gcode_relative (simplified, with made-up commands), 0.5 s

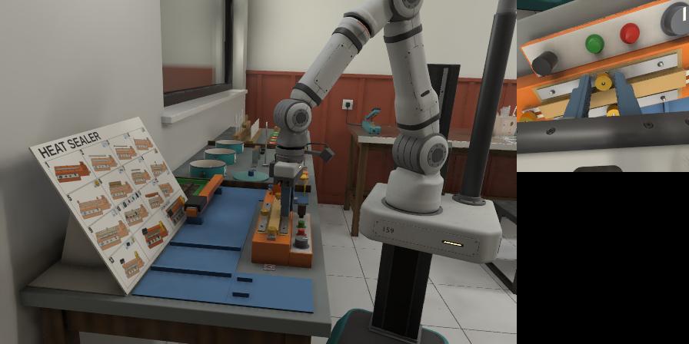R 377 -258 879, 1 0 -100, 99 16 1, 27. Base. Camera 1154 49 1201, -86 -43 -27, -45 89 3

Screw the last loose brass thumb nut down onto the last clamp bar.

G91 G1 X0.3 Y0.5 Z-0.5 A-0.4 B0.3 C60.1 S27.5
